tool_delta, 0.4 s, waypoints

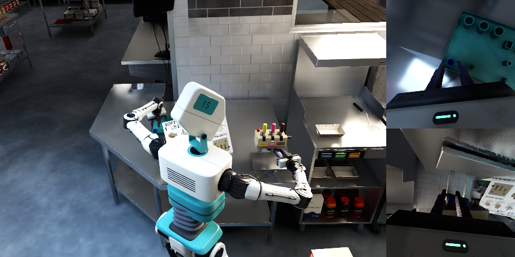R 474 1304 1641, -24 18 95, -97 0 -24, 30. L -319 1335 1997, -17 93 33, 90 0 45, 40. Base. Camera 1397, -2 56 83, 100 4 0

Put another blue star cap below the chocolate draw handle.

R494502499553501510471 L500500500 B500500500
